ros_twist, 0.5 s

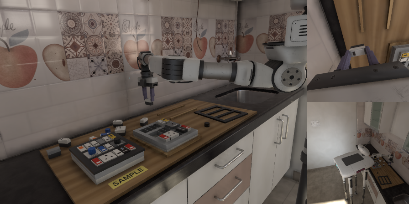R 853 -75 940, 0 1 -100, -99 17 1, 44. Base. Camera 223 790 1219, 55 -79 -27, -83 -55 -7

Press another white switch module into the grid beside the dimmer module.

twist: {linear: {x: -0.114, y: 0.099, z: 0.017}, angular: {x: 0.01, y: -0.01, z: 1.61}}
gripper: {position: 0.030}
cmd_vel: {linear: {x: 0.000, y: 0.000}, angular: {z: 0.000}}
